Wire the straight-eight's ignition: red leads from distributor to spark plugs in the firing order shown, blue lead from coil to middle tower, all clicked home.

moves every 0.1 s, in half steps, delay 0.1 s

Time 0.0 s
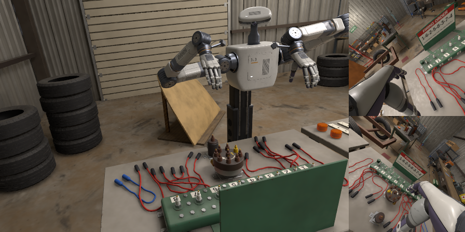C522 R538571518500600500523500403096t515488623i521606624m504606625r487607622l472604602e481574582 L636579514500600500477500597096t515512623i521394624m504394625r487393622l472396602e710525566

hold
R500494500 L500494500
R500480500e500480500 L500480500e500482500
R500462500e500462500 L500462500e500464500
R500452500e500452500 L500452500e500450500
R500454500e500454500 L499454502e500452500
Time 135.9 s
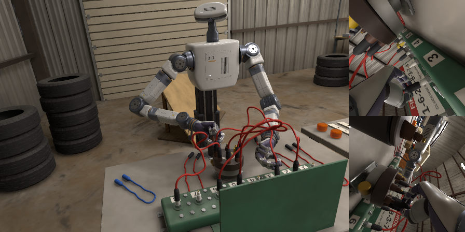C522 R533629478514522404599490512013t514531624i523558626m506559625r490543556l478542551e437611571 L584637442523503403597502523013t515468624i524439626m506440625r490459557l479460552e626624569

L501500496504500501500i498511496r499498499l500499499
L501500496510500501500t502481493
L502498491519500503500m499509496
L502498489524500503500
L502498489524500503500t502479493i498512496l500499500
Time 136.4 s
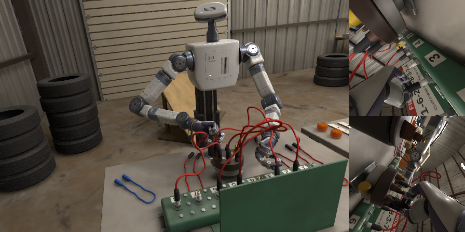C522 R533629478514522404599490512013t515531624i523558626m506559625r490543556l478542551e437611571 L584637441523508403597502523012t515467624i524440626m506440625r490457556l478459551e629622568

L502500491517500502500
L504502495510500501500
Lm500510496
hold
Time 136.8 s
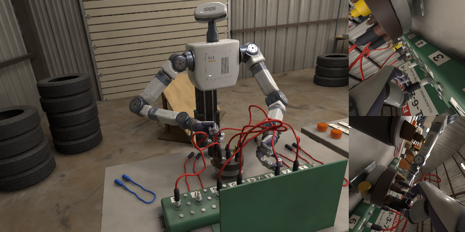C522 R532629478514522403599490512013t515531624i523558626m506559625r490543556l478542551e437611571 L584637440522520405597500523012t514467624i524440626m506440625r490457556l478458551e633617563

hold
R501504498t508535484i497479490m499484492 L503506497502500501500t505468486i497518493m499515492
R500508497t509542478i496475488m499480489 L504510495t507459477i496523489m499520488
R498514496503500500500t510543476i498473487m499479488 L507516495504498501500t507459477m499521488
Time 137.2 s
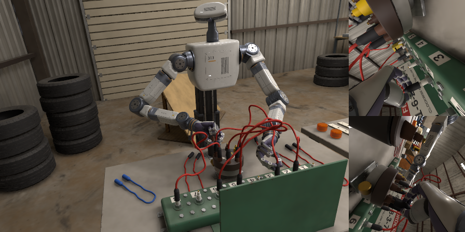C522 R532629478514522403599490512012t514531624i518558625m505558624r490543556l478542551e437611571 L584637440522521405597500523012t514467624i524440626m506440625r490457556l478458551e633617563

R498518496t510544476m500481490 L510520495506498502500t508458476i496525488m500522488
R498524493504502501500t508544476m499480489 L508524494509498502500
R497528492 L509532492509498502500
R494534489506502502500 L514540493510498501500
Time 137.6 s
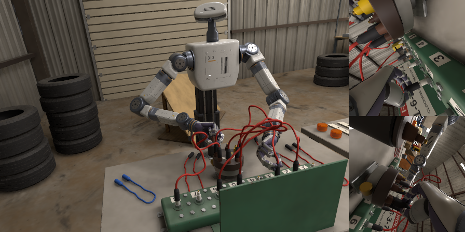C522 R532630478514522403599490512012t515531624i522558626m506558625r490543556l478542551e438612571 L584637440522524405597502523011t513466624i525440625m505440625r490457556l478458551e633616562

R494536489 L517544493510498501500
R493538486t507543476i497475488m500479488 L519546493511496499500t509458476i494524489
R493540486 L521548492511496499500
L518542492
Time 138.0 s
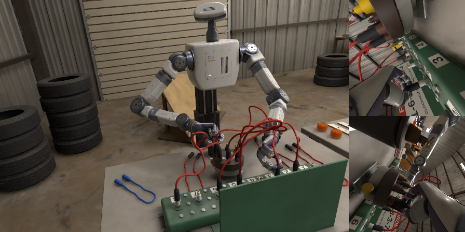C522 R533631478514522404599489512011t512533623i522558626m505560625r490543556l478542551e438612571 L584639440522526406597503524011t513466624i526440625m505440625r490457556l478458551e633615561

R491536486507504504500
hold
L517542493
hold
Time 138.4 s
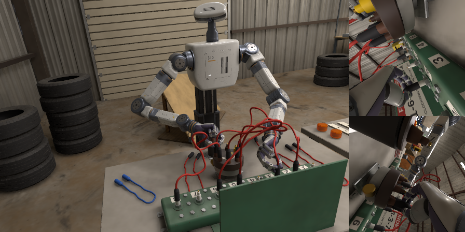C522 R532632478514523404599489512011t512533623i523558626m506560625r490543556l478542551e439613571 L584639440522527406597504524011t513466623i526440625m505440625r490457556l478458551e634615561

hold
R492526488505502504500 L514534493
R495520490 L512526495505498497500
R497512492503500503500 L510516495
R498504496500500503500 L505506497501500496500
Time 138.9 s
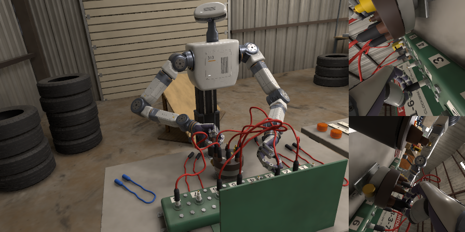C522 R532632478514523404599489512011t512533623i523558626m506560625r490543556l478542551e439613572 L584639440522527406597504524011t513466624i526440625m505440625r490457556l478458551e634615561

R500498497 L503498497500500497500
R501494498499500502500 L501492498
L501492498498500499500
hold
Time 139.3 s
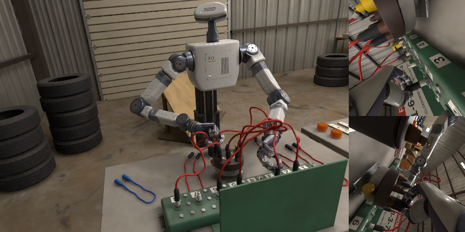C522 R533631478514523404599489512011t514533624i524558626m506560625r490543556l478542551e438612572 L584638439522527406597504524011t515466624i527440625m505441625r490457556l478458551e634615562

hold
Rt504534485i496481492m499483492 Lt504466484i494518493m500516492
R500496500t501512497i499493498m499494498 Lt501488496i497506498m500506498
Rt500499500i500501500m500501500 Lt500501500i500499500m499499500
Rt499497500i499503500m499503500 Lt499503500i500497500m499497500
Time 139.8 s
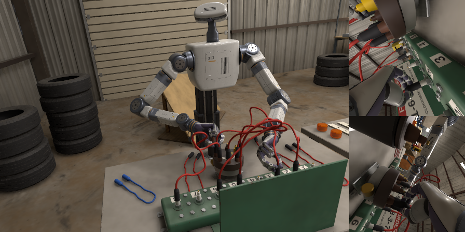C522 R533631478514523404599489512013t515532624i525559626m507560626r490543556l478542551e438612572 L584638439522527406597504524012t516467624i527439626m506440625r490457556l478458551e635615562

Rt499496499i499505499m500505499 Lt499505500i501496500m499495500
Rt500495500i500508499m500507500r500500503l501498502 Lt499511500i500491499m500489500r500500503l501502502
Rt500497500i499506499m500504500r500499504l500499503 Lt500509500i497492499m500492500r500501504l500501503
Rt501499501r500498507l501498506 Lt500505500i497495500m501495500r500502507l501502506
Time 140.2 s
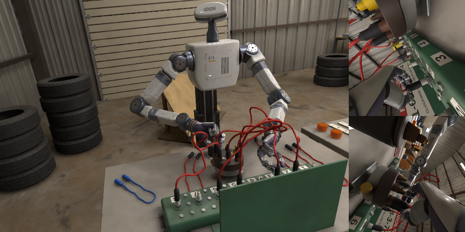C522 R533630478514522404599489512024t514527624i524565625m507566625r490542557l478541552e438612572 L584637439522526406597503524028t515475624i528432625m505432625r490457557l478459552e635615562

Ri499500500r500499504 Li497499500l500501503
Rt501501500r499500504l500500503 Lt500499500r500500503
Rr500500502l500500502 Li499501500r500500502l500500502
Rr500500502l500500502 Lr500500502
R502500501r500500502 L499500502
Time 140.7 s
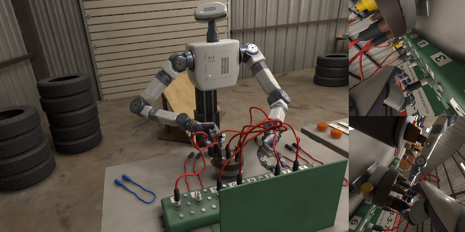C522 R533630478514522404599489512025t515527624i523567625m507567626r490541564l478540558e438612572 L584637439522526406597503524032t515477624i524429625m506430625r490459564l478460557e635615562

R500496506503502500500r500500502 L497496513r500500502l501500502
R498488514506502500500r500499501 L493490526r500501501e497520524
R497478527511502499500r500499501 L491486537
R501470538517502499500 L489482546
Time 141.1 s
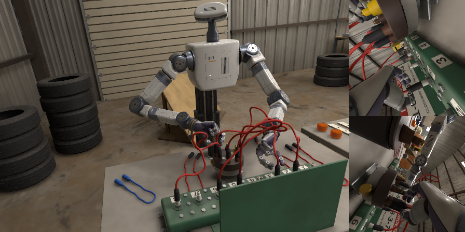C522 R532629481513526404599489511025t515527624i523567625m507567626r490540566l478540559e436610572 L583636443522527406597503524032t515477624i524430625m506430625r490460566l479461559e635618566

R506470545523504499500 L495484557
R511474545527506497500e478462473 L504488565501500498500
R515480543530506497500 L514494571503500500500
R518486540530506497500 L520494577
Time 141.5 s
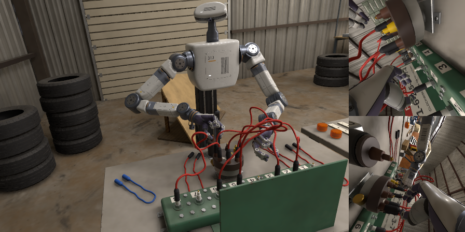C522 R534625488511539409599486506025t515527624i523567625m507567626r490540566l479540559e432604569 L583633453522527406597503524032t515477624i524430625m506430625r490460566l479461559e637622573

R521492537530506497500 L523496579503502500500
R523496534530506497500 L522496581
R525498532530506497500 L521496579503502500500
R525500532530504497500 L521496579506500500500
